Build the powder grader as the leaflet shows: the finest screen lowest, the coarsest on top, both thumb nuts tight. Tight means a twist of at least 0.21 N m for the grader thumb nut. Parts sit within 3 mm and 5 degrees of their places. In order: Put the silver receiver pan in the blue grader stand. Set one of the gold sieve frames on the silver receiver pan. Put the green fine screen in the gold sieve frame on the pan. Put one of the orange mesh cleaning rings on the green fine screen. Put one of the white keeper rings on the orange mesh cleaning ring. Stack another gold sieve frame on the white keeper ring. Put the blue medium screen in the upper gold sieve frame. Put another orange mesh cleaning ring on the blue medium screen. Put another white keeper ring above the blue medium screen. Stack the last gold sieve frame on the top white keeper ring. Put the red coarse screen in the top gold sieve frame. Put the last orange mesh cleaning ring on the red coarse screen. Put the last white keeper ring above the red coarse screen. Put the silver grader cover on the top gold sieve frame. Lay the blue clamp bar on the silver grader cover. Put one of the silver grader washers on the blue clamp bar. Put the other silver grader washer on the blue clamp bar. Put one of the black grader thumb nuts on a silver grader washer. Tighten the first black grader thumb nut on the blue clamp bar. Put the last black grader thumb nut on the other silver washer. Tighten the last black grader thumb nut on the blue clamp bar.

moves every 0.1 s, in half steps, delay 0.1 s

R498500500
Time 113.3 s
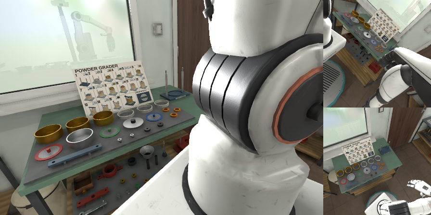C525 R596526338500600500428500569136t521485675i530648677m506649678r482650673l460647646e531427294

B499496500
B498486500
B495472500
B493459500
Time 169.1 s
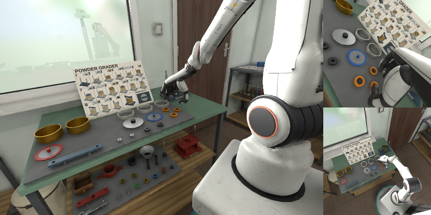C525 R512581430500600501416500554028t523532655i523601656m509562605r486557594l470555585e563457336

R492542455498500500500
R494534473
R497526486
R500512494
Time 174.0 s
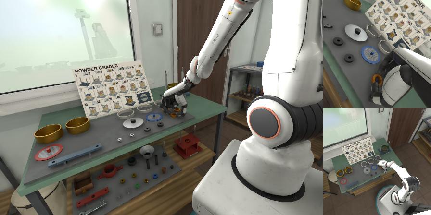C525 R509593422500600500417500555015t524540654i525591656m509561601r486557590l470556581e562458338

R500488500r500500496
R500480500i501495498m500500496r499501496l500501497
R500476498t500506498m500500496r499501496l500501497
R500476498
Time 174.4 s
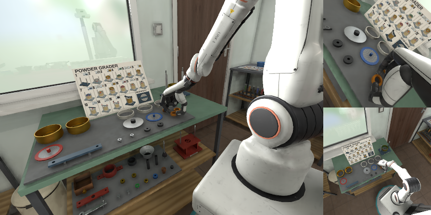C525 R509590422500600500417500555015t524540654i525591656m509561595r486557585l470557576e562458336

R502478500m500501496r500501497l500501497
R502486500
Rm500501497r500502498l500501498
Rm500502498
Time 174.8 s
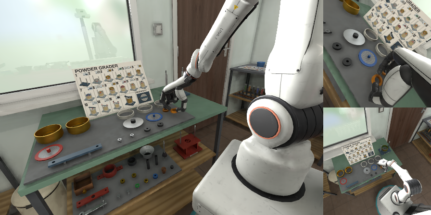C525 R509587422500600500417500555015t524540654i525591656m509562590r486558581l469559573e563457333

Rr499502499
R500498500
R501484508
R502466520500498500500
R504452547500494500500
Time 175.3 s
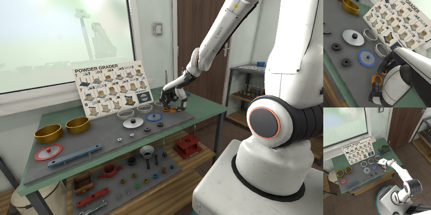C525 R509585423500600500416500555016t524540654i525591656m509564589r485560580l469559573e563457333

R506444571498492500500
R509444587498490500500
R510446593500488500500
R510448593500488500500
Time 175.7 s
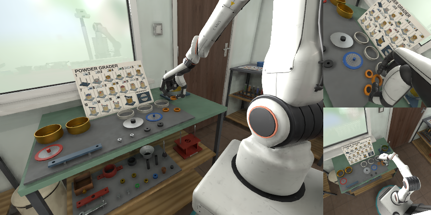C525 R511573439500600499413501549016t524540654i525591656m509564589r485560580l469559573e563458339

R510448593500488500500
R510446593500488500500
R510448593500488500500
R510446595500488500500
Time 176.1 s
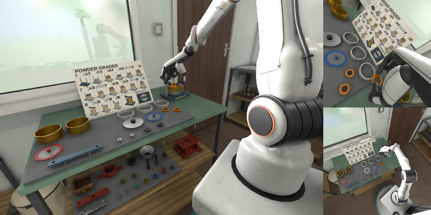C525 R513561459501600499408501540016t524540654i525591656m509564589r485560580l469559573e561462354

R508448593500488500500
R509450589502490500500
R509454585502490502500
R509464581500490502500
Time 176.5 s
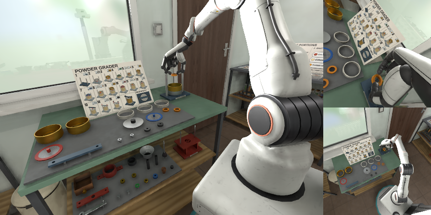C525 R516550480501600498405502532016t524540654i525591656m509564589r485560580l469559573e560471372

R508478575500490500500
R506504569502492500500
R507528565502492500500
R504556550502494500500
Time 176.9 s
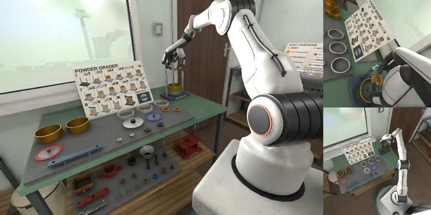C525 R518547496501600498403502525016t524540654i525591656m509564589r485560580l469559573e560488390

R502576530502496500500
R501584514
R500586504
R498570498
